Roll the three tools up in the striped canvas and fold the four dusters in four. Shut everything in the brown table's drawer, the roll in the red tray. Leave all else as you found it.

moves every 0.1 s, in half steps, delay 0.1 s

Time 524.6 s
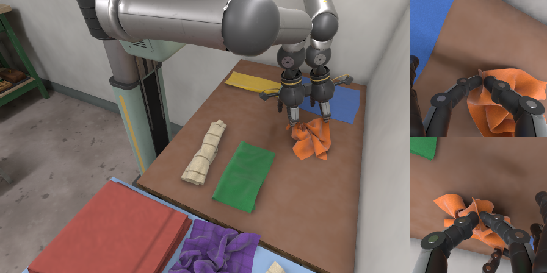C544 R569635404522597495500505600000t500493645i523578645m500506648r477578645e514537353 L601641416534593486488489401000t500516645i523420644m500498647r477410639e580540492

R490484492495484503500 L490488519495480503500
R490488492495484503500 L490488517495480505500
R490490492497482503500 L490490517495480505500
R492492494497486503500 L493492514497484503500
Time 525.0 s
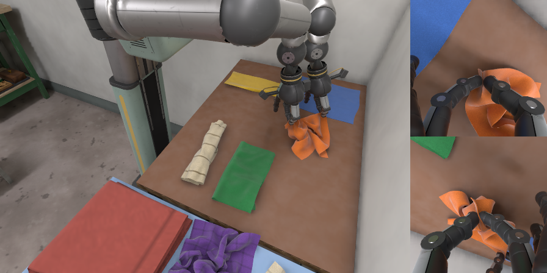C544 R567632403520598494487509599000t500493645i523578645m500506648r477578645e513534353 L599639420533593487504485401000t500515645i523420644m500498647r477410639e581539496

R495494495496490501500 L496494509498490501500
L497496505
L497498503500498500500
R498500499
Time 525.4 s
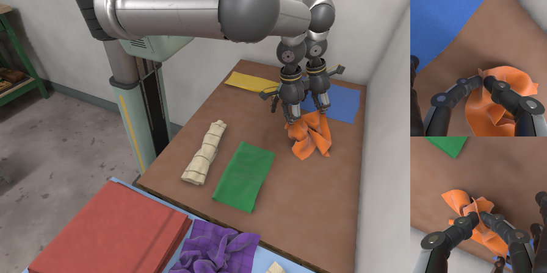C544 R566631402519598493478511597000t500493645i523578645m500506648r477578645e513532352 L599638422533594488513483402000t500515645i523420644m500498647r477410639e581539498

L498498499
hold
hold
hold
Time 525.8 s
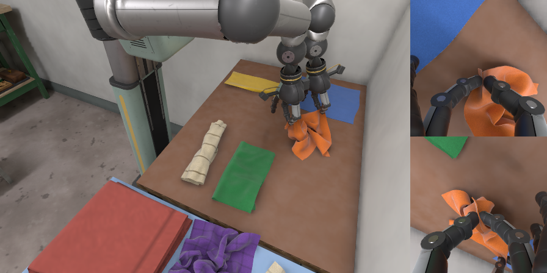C544 R566632402519598493479511597000t500493645i523578645m500506648r477578645e512533352 L599638422533594488513483402000t500515645i523420644m500498647r477410639e581539497

L496498499
hold
L498498499
hold
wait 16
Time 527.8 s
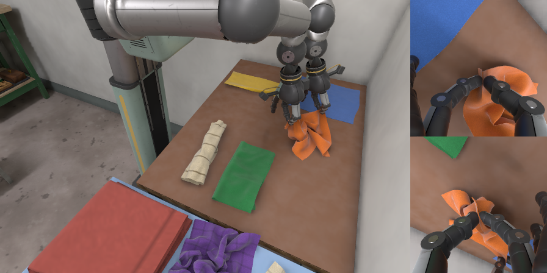C544 R566632402519598493479511597000t500493645i523578645m500506648r477578645e512533352 L599638422533594488513483402000t500515645i523420644m500498647r477410639e581539497

hold
hold
hold
hold
hold
hold
hold
hold
hold
hold
hold
hold
hold
hold
hold
hold
hold
hold
hold
hold
hold
hold
hold
hold
hold
Lt500493498
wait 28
B497500500
B487500500
B471500500
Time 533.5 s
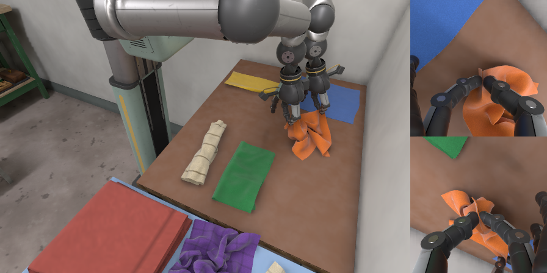C544 R566632402519598494479511597000t500493645i523578645m500506648r477578645e512533352 L598638422533594488513483402000t500515645i523420644m500498647r477410639e580539497

B458500500
B451500500
B452500500
B461500500
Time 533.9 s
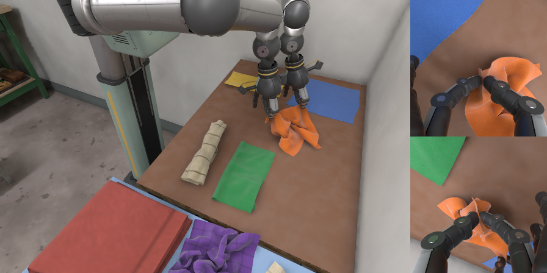C544 R548631411520598493479511597000t500493645i523578645m500506648r477578645e498532360 L581637431533594488513483402000t500515645i523420644m500498647r477410639e566539505

B476500500
R509506494 L509508494501500502500
hold
hold
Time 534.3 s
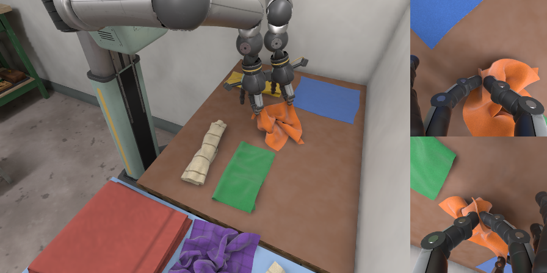C544 R541631415520598493479511597000t500493645i523578645m500506648r477578645e487533365 L573638435533594488513483402000t500515645i523420644m500498647r477410639e555540510

hold
hold
hold
hold
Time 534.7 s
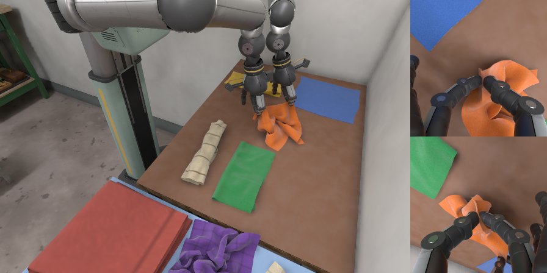C544 R541631414520598493479511597000t500493645i523578645m500506648r477578645e488532365 L574638435533594488513483402000t500515645i523420644m500498647r477410639e556539510

hold
hold
L498498501
hold
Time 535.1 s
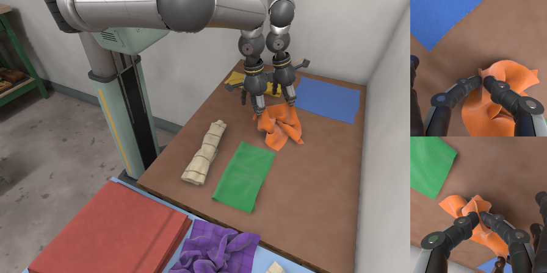C544 R541632414519598493479511597000t500493645i523578645m500506648r477578645e488533365 L574638435533594488513483402000t500515645i523420644m500498647r477410639e556539510

hold
hold
R498498499500496500500 L498498501498494501500
R498498499498490501500 L499498502497490503500
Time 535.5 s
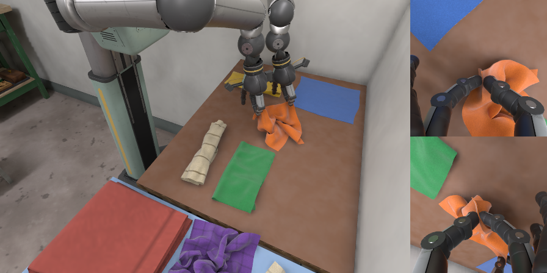C544 R541631414519598493478511597000t500493645i523578645m500506648r477578645e488532365 L574638435533594488514483402000t500515645i523420644m500498647r477410639e556539510

R497496497496484499500 L499496504495484503500
R497492497496480499500 L499492504495478505500
R498488494496476499500 L500488506495476505500
R498486494496476499500 L500484506493476506500
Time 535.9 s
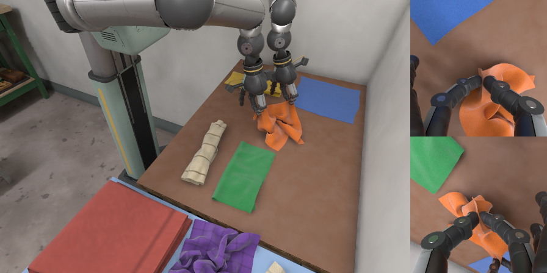C544 R541630414521598493466514593000t500493645i523578645m500506648r477578645e487531365 L574637436531594489527480406000t500515645i523420644m500498647r477410639e556540511

R500484492496478501500 L500482506493478506500
R500480492496478501500 L500482506495478505500
R502478491496478499500 L500478506493476506500
R502476493496478499500 L498474507493476506500
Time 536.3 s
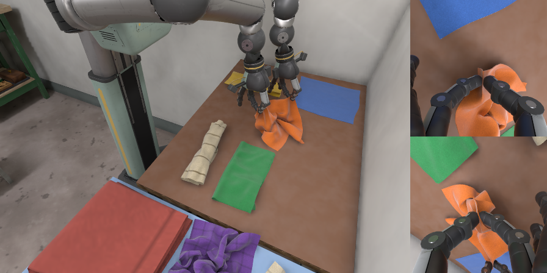C544 R542627412522597494450517585000t500493645i523578645m500506648r477578645e485528363 L574634437529595490544477413000t500515645i523420644m500498647r477410639e556539513

R502474493496478499500 L498472507495476505500
R502472491496478499500 L498470507493478504500e497474505
R503468489496478501500 L498468507493478506500e496464507
R503466489496478501500 L498466507493476506500e497474503
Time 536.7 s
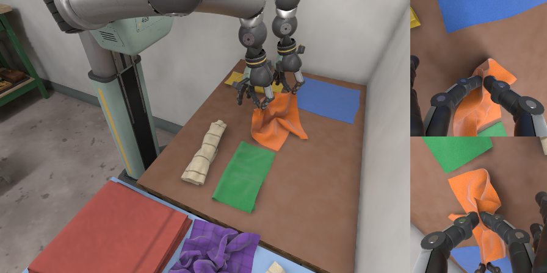C544 R543621410523597494437520575000t500493645i523578645m500506648r477578645e483524362 L574628439527596490560475424000t500515645i523420644m500498647r477410639e556536515

R505466488496478499500 L498466507495476505500e496470507
R504466491496476499500 L496464509495478505500e494464508
R504464491496478501500 L496462509493478506500e494472510
R505460488496478499500 L496460509493476506500e494472510
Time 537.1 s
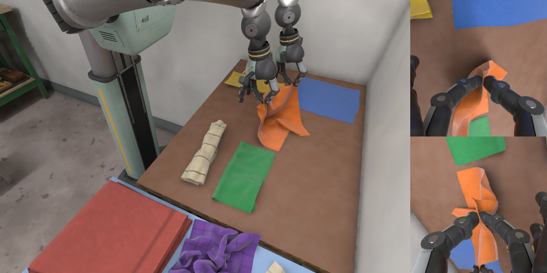C544 R544614408524597495425522562000t500493645i523578645m500506648r477578645e481519361 L574620440524596490573475437000t500515645i523420644m500498647r477410639e555529517

R507460488496478499500 L496460509493476506500e492468508
R507458488496478499500 L496458509495478505500e492468508
R507452486496482499500 L494450510494482502500e487458514
R509446485497488495500 L492444510493488498500e484454519
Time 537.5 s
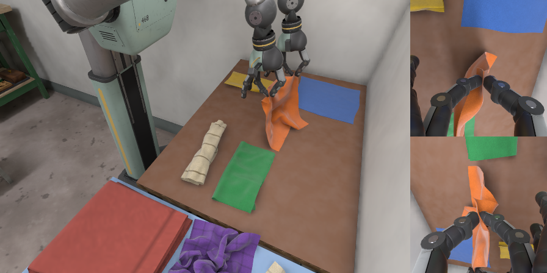C544 R546605405526597496416524548000t500493645i523578645m500506648r477578645e477514360 L574611442522597489584475452000t500515645i523420644m500498647r477410639e553522520

R511438485496494493500 L489438513495494495500
R511434485496500493500e483466506 L489434513497498495500e483460521
R509446487497502495500 L490446511498500494500e480456511
R508462490497500497500 L492462508e486468508
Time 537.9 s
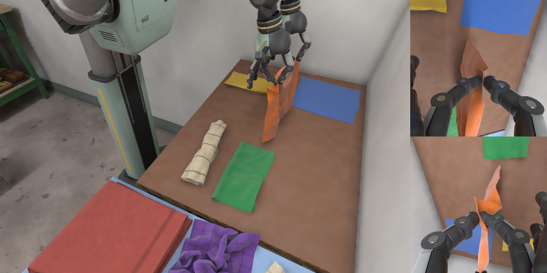C544 R549592402530595495415530544000t500493645i523578645m500506648r477578645e473507360 L572598445526595486585470456000t500515645i523420644m500498647r477410639e549512525

R503480495 L497480503e493486504
L498492501500500500500
hold
R498498501 L498498501
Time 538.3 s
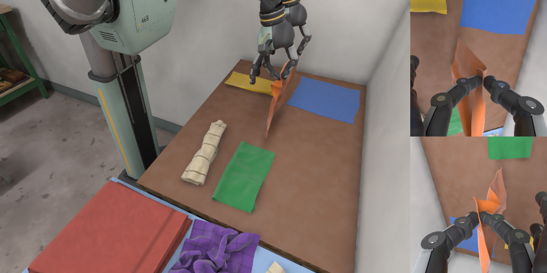C544 R550589401531595494415531544000t500493645i523578645m500506648r477578645e472504360 L572595446527595486585470456000t500515645i523420644m500498647r477410639e547507527

hold
hold
R496498499
hold
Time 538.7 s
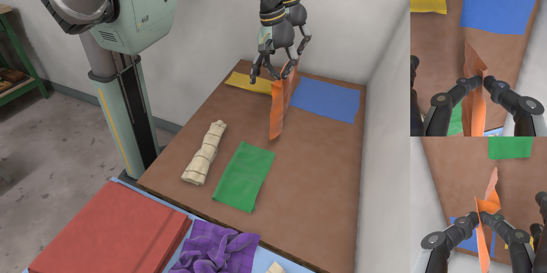C544 R550589401531595494415531544000t500493645i523578645m500506648r477578645e472504360 L572595446527595486585469456000t500515645i523420644m500498647r477410639e547507527

R496498501
hold
hold
hold
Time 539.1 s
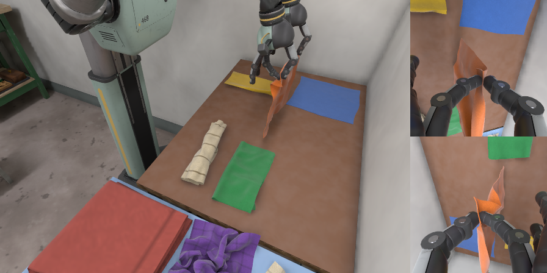C544 R550589401531595494415531544000t500493645i523578645m500506648r477578645e472504360 L572595446527595486585470456000t500515645i523420644m500498647r477410639e547507527

hold
hold
hold
hold
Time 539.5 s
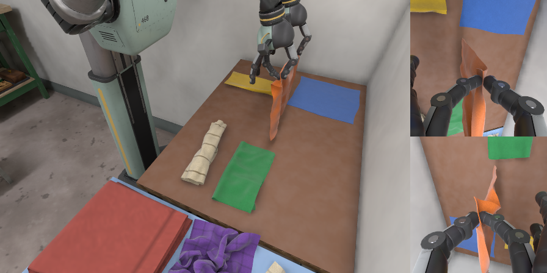C544 R550589401531595494415531544000t500493645i523578645m500506648r477578645e472504360 L572595446527595486585470456000t500515645i523420644m500498647r477410639e547507527

hold
hold
hold
hold
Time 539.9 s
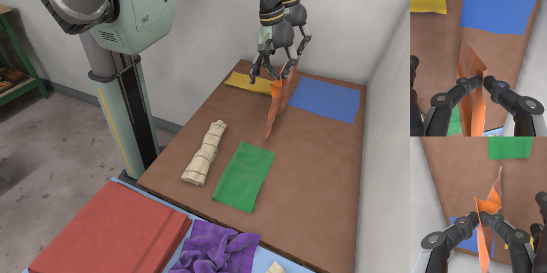C544 R550589401531595494415531544000t500493645i523578645m500506648r477578645e472504360 L572595446527595486585469456000t500515645i523420644m500498647r477410639e547507527

hold
hold
R496502499498502501500 L498502501
R496506499495502503500 L497506503
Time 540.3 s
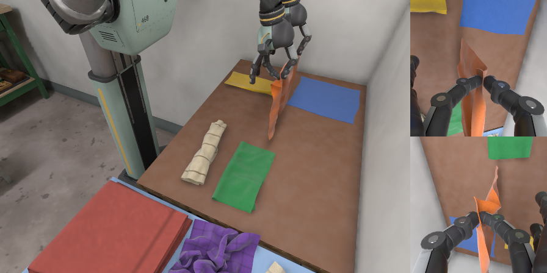C544 R550589401531595494416531544000t500493645i523578645m500506648r477578645e472504360 L572595446527595486584469456000t500515645i523420644m500498647r477410639e547507527

R494510502489502507500e522492529 L495510505501500502500
R493514504488504509500e525486541 L493516506
R491518506488506509500e525484547 L491520506501500504500
R486522508488506511500e526492545 L486524508503500503500
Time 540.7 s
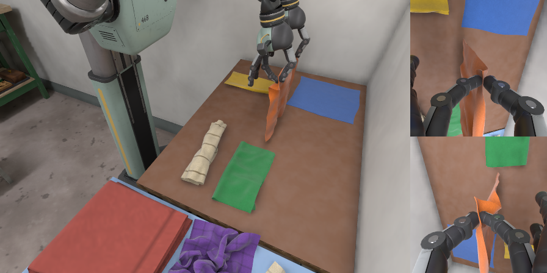C544 R549592401525596486415529544000t500493645i523578645m500506648r477578645e475502366 L571598447526596486585471456000t500515645i523420644m500498647r477410639e547508527

R478524510489504513500e527500539 L478524510503500505500
R472528513491504513500e525498539 L472526511503500505500
R469530514495504512500e517496535 L471528514504500507500
R467530515499502511500e512502522 L467532517504500507500
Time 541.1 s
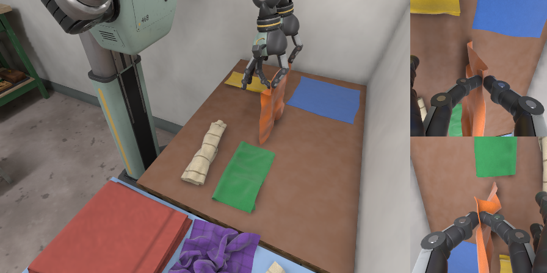C544 R544598404516596478414524545000t500493645i523578645m500506648r477578645e480501375 L566604449522597489586475455000t500515645i523420644m500498647r477410639e548511527

R469530516503500510500 L467532517504500507500
R467534517503500510500 L467532515504500509500
R467532515502500508500 L469532514504500509500
R467532515502500508500 L469532514504500507500
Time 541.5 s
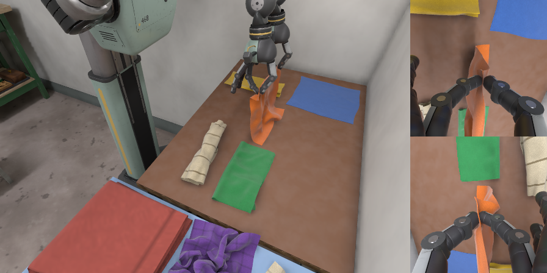C544 R537605407509597478413518545000t500493645i523578645m500506648r477578645e482502378 L559611453515598492587482455000t500515645i523420644m500498647r477410639e550514527

R467532515504500509500 L467532517504500507500
R467532517504500509500 L467532517504500507500
R465532517502500508500 L467532517504500507500
R467530515502500508500 L467530515504500507500
